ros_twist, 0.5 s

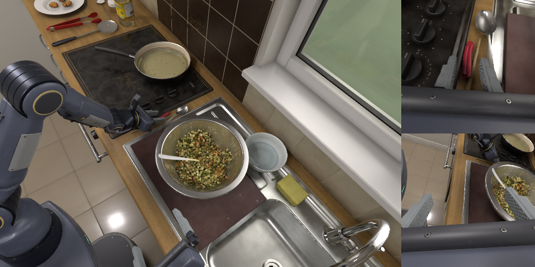R 365 -102 238, 11 88 -47, 93 8 37, 110. L 596 332 17, 81 10 -58, 12 -99 0, 34. Camera 356 -211 798, 36 41 -84, 81 -58 7

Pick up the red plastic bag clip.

right_twist: {linear: {x: 0.000, y: 0.000, z: 0.000}, angular: {x: 0.00, y: 0.00, z: 0.00}}
right_gripper: {position: 0.110}
left_twist: {linear: {x: 0.000, y: 0.000, z: 0.006}, angular: {x: 0.00, y: 0.00, z: 0.00}}
left_gripper: {position: 0.028}
